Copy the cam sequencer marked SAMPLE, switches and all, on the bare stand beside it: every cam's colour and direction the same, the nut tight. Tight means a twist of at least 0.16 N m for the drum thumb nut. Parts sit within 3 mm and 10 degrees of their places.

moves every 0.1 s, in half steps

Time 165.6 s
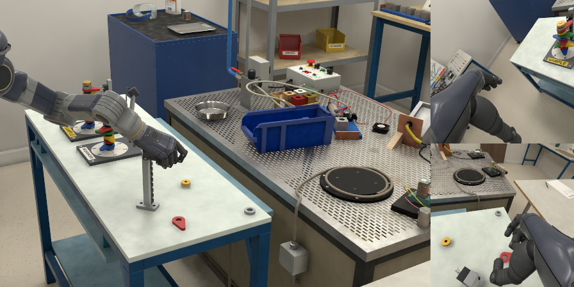C524 R467683614506591540599501483028t516517607i516577607m506543574r490540566l479539559e391659651 L316637700500600500504500400096t515512623i521394624m504394625r487393622l472396602e239595665

R528594460498490499500e517530461
R521596468498492499500e506532464
R515592477501494498500e496530470
R508584486501496498500e490526476
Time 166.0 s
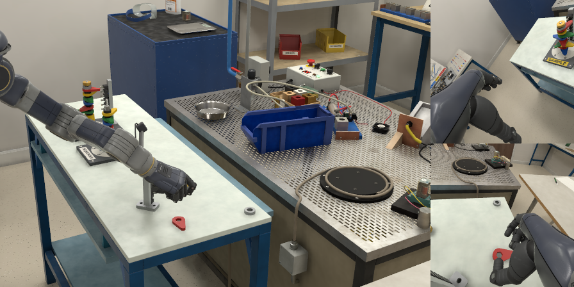C524 R473704607504591541599500490028t516517607i516577607m506543574r490540566l479539559e394665642 L316637700500600500504500400096t515512623i521394624m504394625r487393622l472396602e239595665

R502566492e487518486
R499548496
R499524498
R498506499
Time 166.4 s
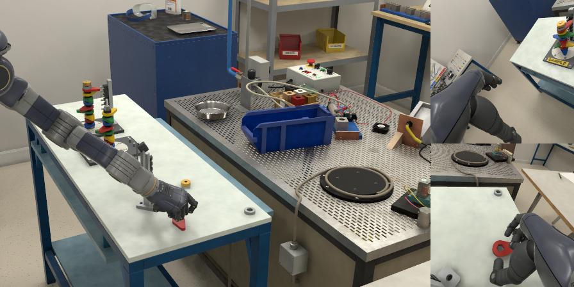C524 R473715606504591541600500491028t516517607i516577607m506543574r490540566l479539559e392668640 L316637700500600500504500400096t515512623i521394624m504394625r487393622l472396602e239595665

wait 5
R498498499
hold
hold
hold
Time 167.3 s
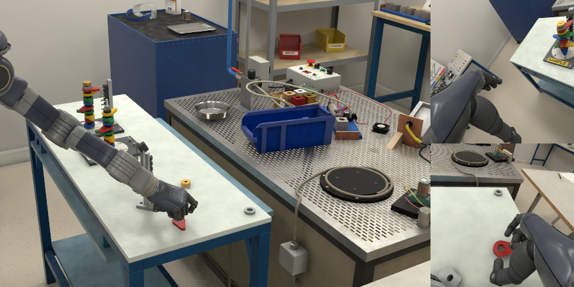C524 R473715606504591541600500490028t516517607i516577607m506543574r490540566l479539559e392668640 L316637700500600500504500400096t515512623i521394624m504394625r487393622l472396602e239595665

R507514498
R513530497
R511532497
R505526497
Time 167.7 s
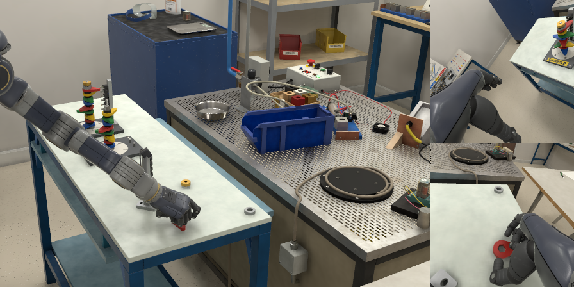C524 R475720606504591541600500491028t516517607i516577607m506543574r490540566l479539559e393669638 L316637700500600500504500400096t515512623i521394624m504394625r487393622l472396602e239595665

R501516498
R499508498t500505500i500496500
R499504498i500495500
Ri500495500
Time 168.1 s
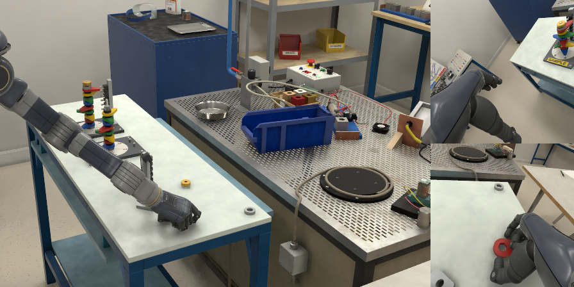C524 R476722606504591541600500490024t516520607i516574607m506543574r490540566l479539559e393670637 L316637700500600500504500400096t515512623i521394624m504394625r487393622l472396602e239595665

Ri501495500
Rt501502499i501495500
Rt500497500i501495500
Rt500499499i500499499
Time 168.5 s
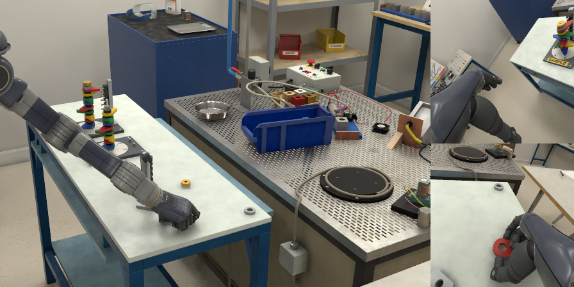C524 R476723606504591540600500490021t517521606i517569608m506543574r490540566l479539559e392670637 L316637700500600500504500400096t515512623i521394624m504394625r487393622l472396602e239595665

R498500499t500503499i500497498m500500497r500500498l500501498
R498490499t500507498i500496498r500500497l501500497
R496476499m500500497l501501497
R498452501t501507498i501493498m500500497r500500497l501501498e508486515
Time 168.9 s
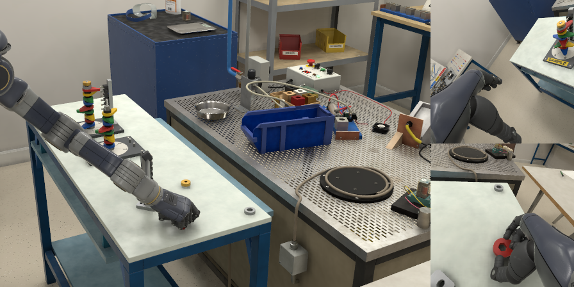C524 R476720606504591540600500490019t516522606i517570607m506544571r490540563l479539557e393669638 L316637700500600500504500400096t515512623i521394624m504394625r487393622l472396602e239595665

R497430503t501504499i501494499m500500497r500500497l501500498e514478518
R494412507500498500500t500502499i500496499m500500497l500500498e513476520
R491402510500496500500m500500497r500500497l500500498e516472519
R487398517500492500500t499503499i501495498m500500497e518470519
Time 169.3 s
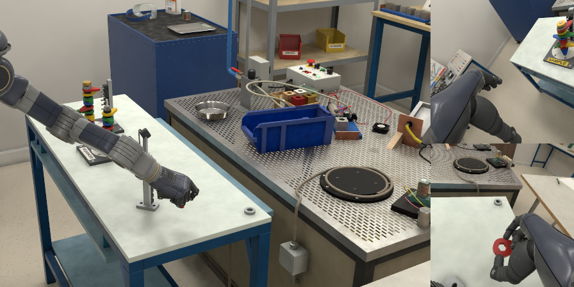C524 R475703608504591540600500492019t517523606i517570608m506544568r490540560l479540554e395664642 L316637700500600500504500400096t515512623i521394624m504394625r487393622l472396602e239595665

R485398525501488502500m500500497r500501498l500501498
R481402532501484502500t500504499i501494498r500501498
R475406539500480500500t500505498i501493497m500501498l500501498
R470414550500478500500t500506498i501492497m500501498r499501498
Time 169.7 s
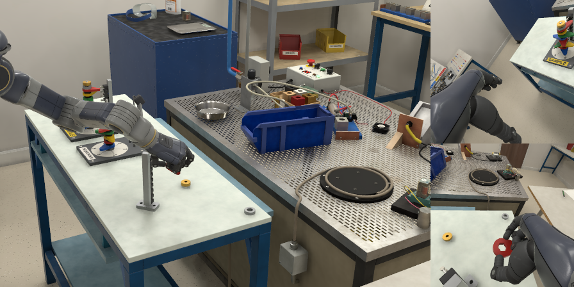C524 R470681615499592540600500503019t517523607i517570608m506544565r491541558l479541552e398658646 L316637700500600500504500400096t515512623i521394624m504394625r487393622l472396602e239595665

R465422559502478501500l500501499e496470528
R459432566502478501500e487472532
R455442573502476501500r500501499e477480531
R454452579502476501500e466488532
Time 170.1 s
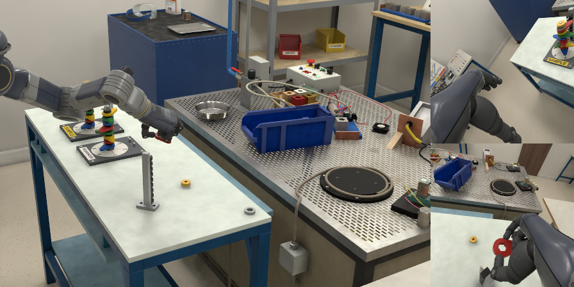C524 R462667630492591540598500520020t517523607i517569608m506545563r490542557l478542551e396653652 L316637700500600500504500400096t515512623i521394624m504394625r487393622l472396602e239595665

R452460582500478500500e458490532
R450470584500478500500e450494532
R447478587502478501500
R447484587502478501500
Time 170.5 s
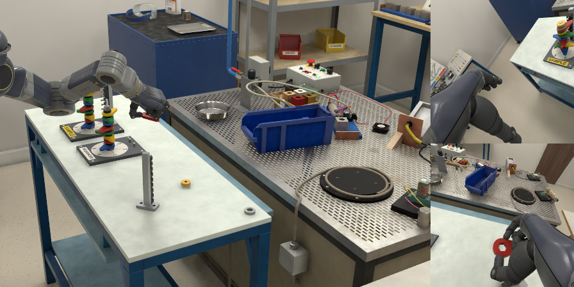C524 R451660649486591538594500535020t517523607i517569608m506545563r490542556l478542551e385652659 L316637700500600500504500400096t515512623i521394624m504394625r487393622l472396602e239595665

R447490587499478502500
R447496587500478500500
R449500588502478501500i501493498r500501499
R448504590502478501500t499505498e435502509
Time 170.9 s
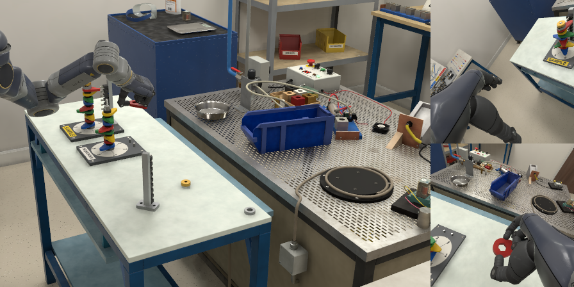C524 R439659668479591535586500550020t517523607i517569608m506545563r490542556l478542551e371654662 L316637700500600500504500400096t515512623i521394624m504394625r487393622l472396602e239595665

R447506589500478500500t499502499i501496499r500501500e436502505
R447510587500478500500m500500501r500500501l500499501e440506500
R447514587500478500500m500500502r500499502e447508496
R447516587502476501500l501499502e454506496
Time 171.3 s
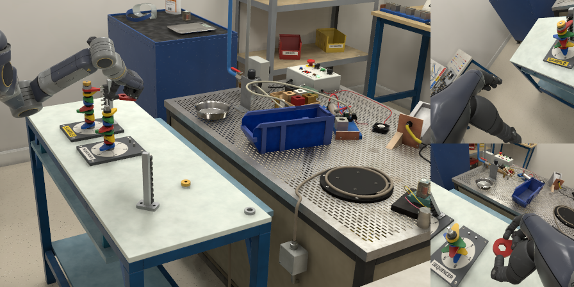C524 R428662688473592530577501564020t516523607i517570608m506545564r490543557l478541552e359654662 L316637700500600500504500400096t515512623i521394624m504394625r487393622l472396602e239595665

R447518587502476499500e462504494
R450520586502474499500r500500501e470502496
R450524584500470500500
R457522573500470500500t500503499i500495498
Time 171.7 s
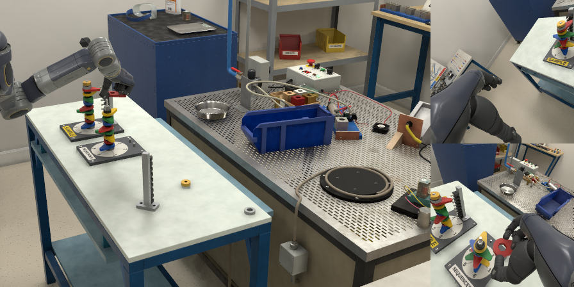C524 R416667707468591524561501579020t516523607i517570608m506545565r490542558l479541553e352655661 L316637700500600500504500400096t515512623i521394624m504394625r487393622l472396602e239595665

R466522557502472501500t500504499i500494498m500500499r499501499l500500499
R475520539502478499500i501493497r499501498l500501498
R485520523502486499500t500505498m500500498
R493510511502492501500
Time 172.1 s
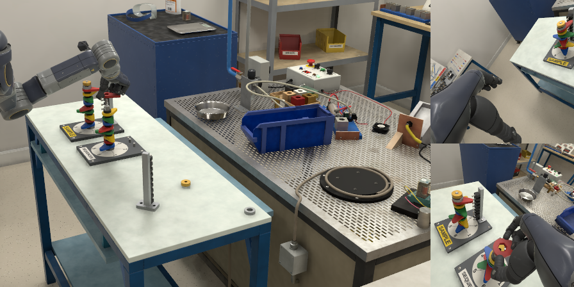C524 R411672717464591519547500588020t516523607i517569608m506545564r490543557l478542552e352656661 L316637700500600500504500400096t515512623i521394624m504394625r487393622l472396602e239595665

Rt500502499i501496499
R499498498500500500500m500500501l500500501
Rm500500502r500499501l500499501
R497500497
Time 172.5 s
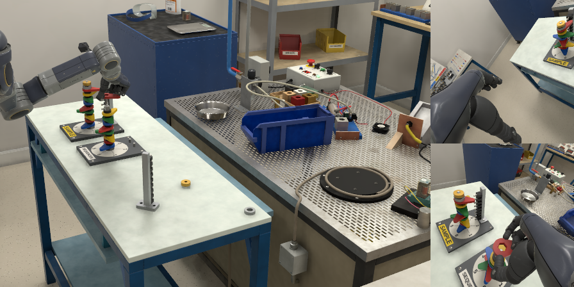C524 R411672718464591519546500589020t516523607i517570608m506545565r490542557l478541552e353656661 L316637700500600500504500400096t515512623i521394624m504394625r487393622l472396602e239595665

R497508497r500499502l501499501
R499518496500498500500
R499524496
R499524498
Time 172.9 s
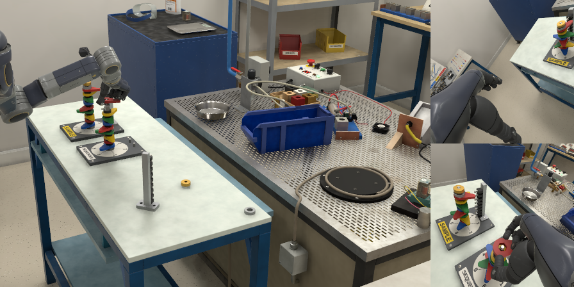C524 R410677717463591518545501589020t516523607i517570608m506545565r490542559l478541553e352657660 L316637700500600500504500400096t515512623i521394624m504394625r487393622l472396602e239595665

R498520499
R499518498
R499518496
R499520498
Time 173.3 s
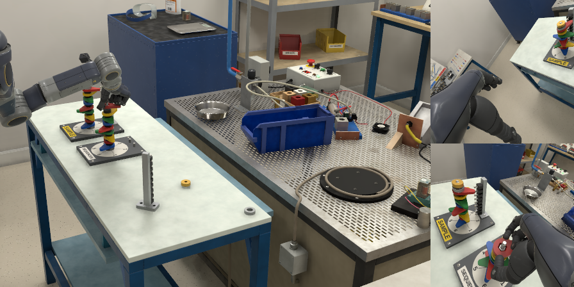C524 R411681717463591518545500589020t516523607i517570608m506545565r490542559l478541553e352660658 L316637700500600500504500400096t515512623i521394624m504394625r487393622l472396602e239595665

R498516499e494502498
R499508498
R499502498
hold
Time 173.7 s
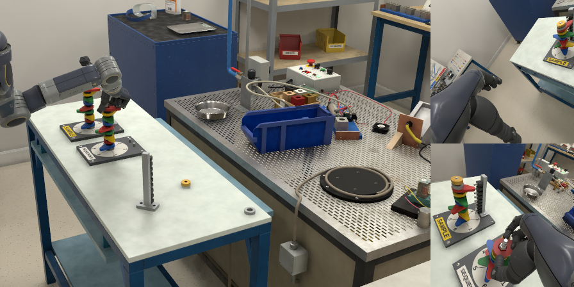C524 R411683717463591518545500589020t517523607i518570608m506545565r490542559l478541553e351660658 L316637700500600500504500400096t515512623i521394624m504394625r487393622l472396602e239595665

hold
Rt500501499i500497499m500500501
Rt500501500i500499500
Rt500499500i500501500m500500499
R499498496t500498500i500502500m500500499
R511494491t500496500i500503500
R528488483t498495500i500504500
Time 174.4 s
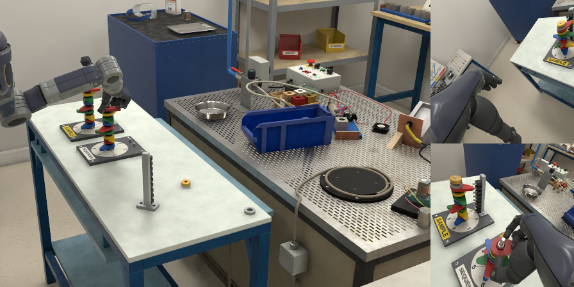C524 R412683716464591518545500589024t517520607i517572608m506545565r490542559l478541553e352660658 L316637700500600500504500400096t515512623i521394624m504394625r487393622l472396602e239595665

R546486469t499496500i499506500m500499504r500499503l500499502
R560486454i499504500m500500506r500499505l500499504
R574492442500506500500m500500506
R583498433500514500500m500500505r500500504l500500503
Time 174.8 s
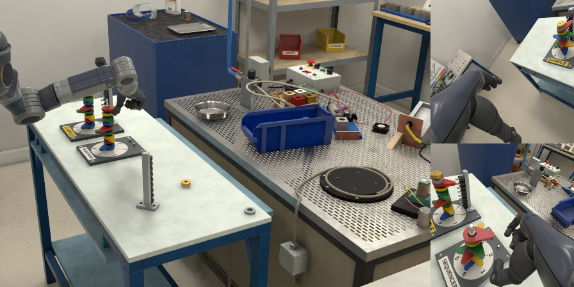C524 R427681706464591519548501588029t516517607i516577608m506544571r490541563l478539557e362659659 L316637700500600500504500400096t515512623i521394624m504394625r487393622l472396602e239595665

R584504430500522500500m500499504e546496498
R580508427500528500500r500500502l501500502e540496497
R578512426501528498500e539500492
R578514426501528498500t501504500i500496500
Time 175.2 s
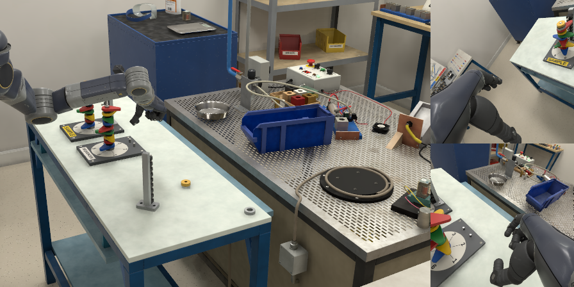C524 R445683691469591526565500576029t516517607i516577608m506543574r490541566l479539559e372658658 L316637700500600500504500400096t515512623i521394624m504394625r487393622l472396602e239595665

R578516426500528500500t500502499i500497499
R578518426500528500500i500497500l500500501
R578520426498526499500t500502499i500498499
R576520426498526499500t501505500i501496499m500500498r500500498l500500499
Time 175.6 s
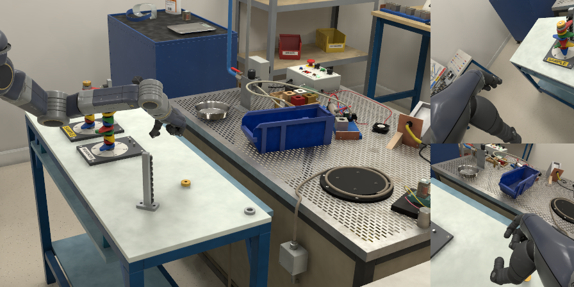C524 R463688675474591532579501562024t516520606i517573607m506543574r490541566l479539560e383659655 L316637700500600500504500400096t515512623i521394624m504394625r487393622l472396602e239595665

R576520426501526498500t500500501i500499500m500501500r500499500l500499500e548494482
R575522425501526498500t500502500i500497500m500500499r500500499l500500499e549492480
R575524425501526498500t500499500i499502501m500500501r500500501l500500501e548494476
R575526425501526498500i500502500m500500501
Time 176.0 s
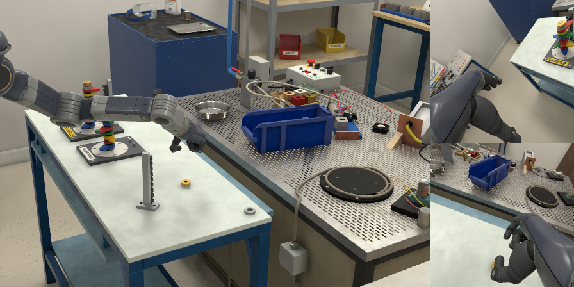C524 R481694659481591537589500545021t516521606i517572608m506543573r490540565l478539559e395657650 L316637700500600500504500400096t515512623i521394624m504394625r487393622l472396602e239595665

R575526425500528500500
R574526427498528499500i500501500l501500500
R574526427499528498500
R574528427501530498500
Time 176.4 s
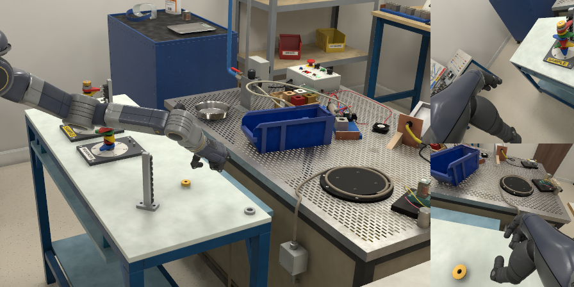C524 R498700644489591539597501526023t516521606i517573608m506544574r490540566l479539559e406656642 L316637700500600500504500400096t515512623i521394624m504394625r487393622l472396602e239595665

R572530426501532498500
R572530428499534498500
R569532432499536498500e538486459
R563532436499536498500
